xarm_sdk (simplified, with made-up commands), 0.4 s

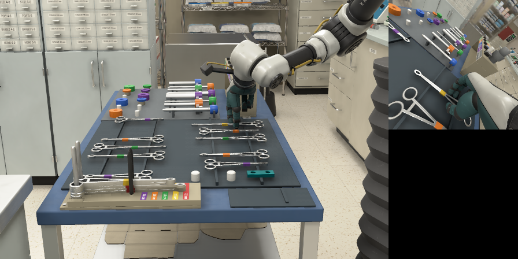R 231 -519 24, -1 0 -100, -36 -93 0, 19, tips 15 30 124, 23 63 125, 6 64 125, -10 40 66, -21 39 60. Base. Camera 889 620 426, -40 -86 -31, -90 43 -1
arm.set_servo_cartesian([231.1, -519.2, 24.0, 179.8, 0.3, -20.9])
arm.set_gripper_position(166)
arm.move_thumb(15.2, 29.8, 124.1)
arm.move_index(23.5, 63.3, 125.1)
arm.move_middle(6.4, 63.7, 124.7)
arm.move_ring(-9.7, 40.1, 66.1)
arm.move_little(-21.4, 38.6, 59.6)
base.move(0.0, 0.0, 0.0)

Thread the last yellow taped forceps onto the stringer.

arm.set_servo_cartesian([231.0, -519.2, 23.8, 179.8, 0.4, -20.9])
arm.set_gripper_position(79)
arm.move_thumb(15.3, 34.8, 124.1)
arm.move_index(23.5, 57.4, 125.2)
arm.move_middle(6.4, 58.2, 124.7)
arm.move_ring(-9.8, 40.0, 66.1)
arm.move_little(-21.2, 38.5, 59.6)
